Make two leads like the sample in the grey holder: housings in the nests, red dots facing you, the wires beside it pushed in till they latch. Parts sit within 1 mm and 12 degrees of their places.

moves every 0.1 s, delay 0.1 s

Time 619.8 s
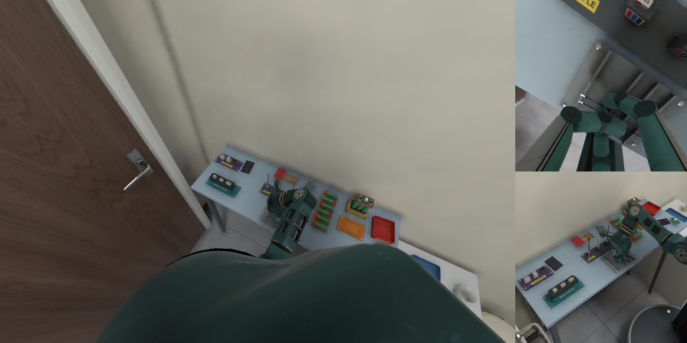C555 R520699330491599505590511457014t500522622i510506653m490506653e507644263 E465555

R499502497t500500502
R499503497t500500502
R499503498
R499504499t500500498
Rt500500498
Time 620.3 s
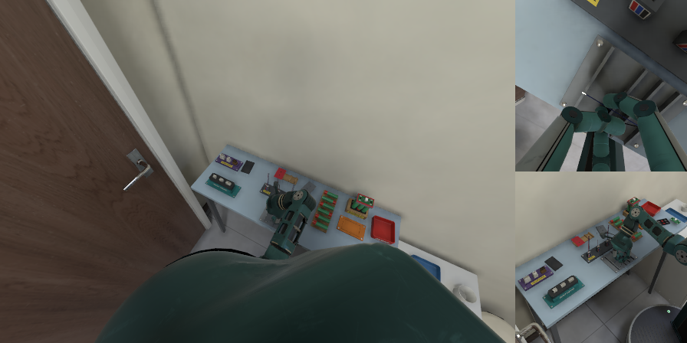C555 R519701329491599505590511457014t500522624i510506652m490506652e507644262 E465555

hold
Ri501501500m499501500
Rt500500502
Ri502501501m498501501
hold
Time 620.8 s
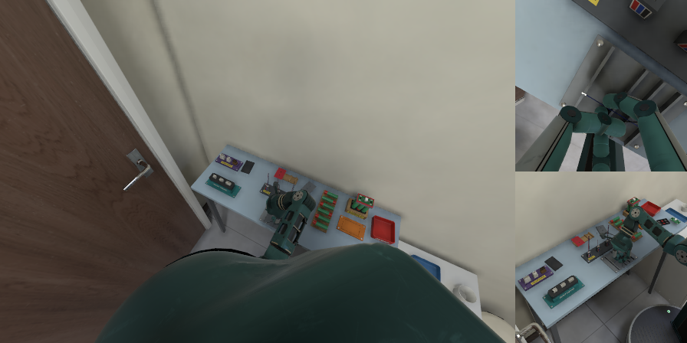C555 R519701329491599505590510457014t500522624i510506652m490506652e507644262 E465555

Rt500500498i503501502
hold
hold
hold
R500502499
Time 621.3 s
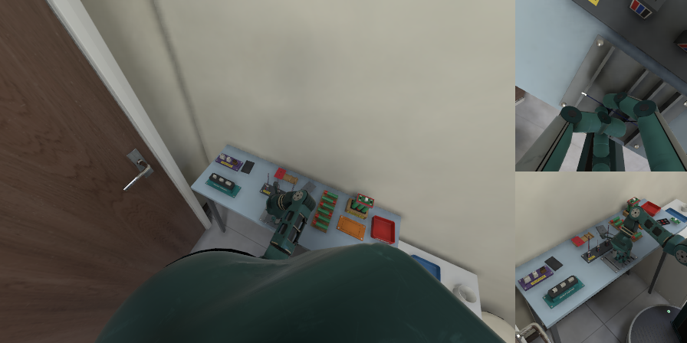C555 R519701329491599505590510457014t500522622i510506652m490506652e507644262 E465555

hold
hold
hold
hold
R500503499
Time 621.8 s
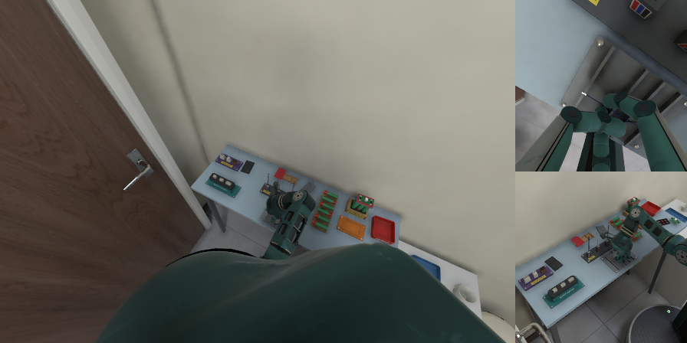C555 R519701329491599505590511457014t500522622i510506652m490506652e507644262 E465555

hold
Rt500500501i501500500m500500501
Rt500500503
Rt500500502i501501501m499500501
R500503500t500500498m498501501
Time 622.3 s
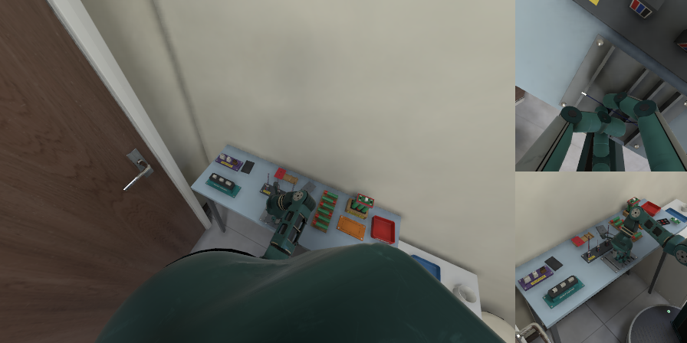C555 R519701329491599505590510457013t500522623i510506652m490506652e507644262 E465555

Rt500500499i502501502m497502502
Rt500500499m496502502
hold
hold
hold
